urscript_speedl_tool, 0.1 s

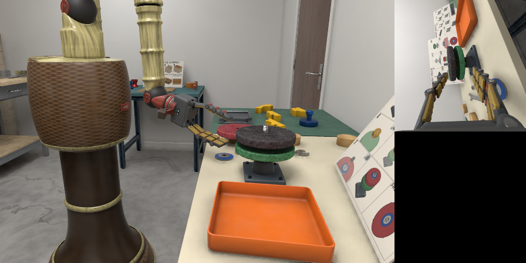R 71 221 781, 77 25 -59, -20 97 15, 68. Camera 324, 0 28 96, 100 0 0

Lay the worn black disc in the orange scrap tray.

speedl(in_tool([0.013, -0.030, 0.027, 0.48, 0.03, 0.02]), a=5)
rq_move(123)
